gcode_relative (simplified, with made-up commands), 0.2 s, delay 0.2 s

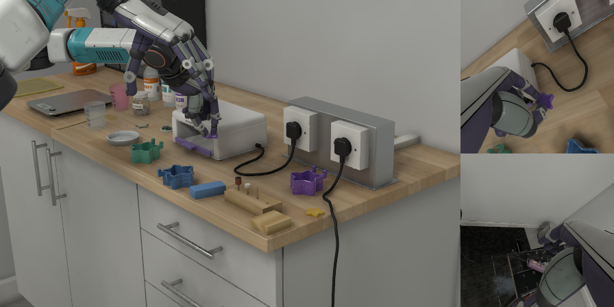R 497 1 342, 0 0 -100, 100 0 0, 93, tips 15 -10 122, 21 103 119, 4 105 123, -13 105 119, -28 101 98. L 447 521 99, -5 -9 -99, -55 -83 10, 0, tips 23 -53 116, 21 -84 123, 7 -36 87, -9 -32 81, -18 -32 72. Camera 721 -1047 627, -12 93 -34, 99 12 -3

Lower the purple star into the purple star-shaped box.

T1 G91 G1 X0.4 Y-0.4 Z0.0
T2 G91 G1 X7.1 Y-8.3 Z0.8 A0.0 B0.0 C-0.9 S0.0
